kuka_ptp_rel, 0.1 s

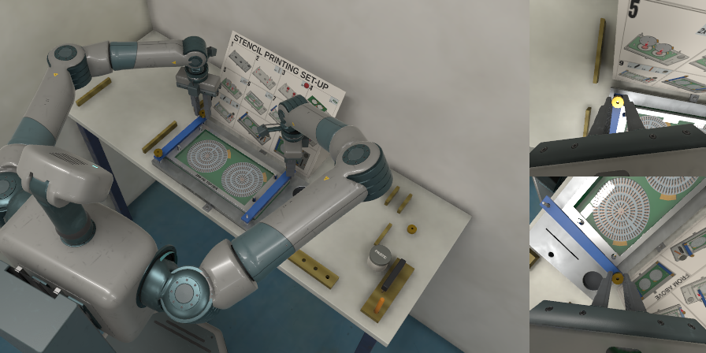R joints 111 32 -125 98 -75 65 120, 630 -200 67, 1 1 -100, 88 47 1, 24. L joints 90 26 -94 81 -90 87 -118, 698 148 67, 0 0 -100, 14 -99 0, 26. Torso joints 682. Base. Camera -203 -545 1339, 50 26 -83, 46 -89 0

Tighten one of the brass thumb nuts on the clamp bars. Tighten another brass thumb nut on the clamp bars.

R: PTP_REL {A1 0.60, A2 -0.31, A3 -0.96, A4 0.24, A5 0.27, A6 -0.82, A7 10.97}
R: GRIP(18.8)
L: PTP_REL {A1 -0.07, A2 0.06, A3 0.13, A4 0.08, A5 -0.08, A6 0.00, A7 -10.73}
L: GRIP(18.7)
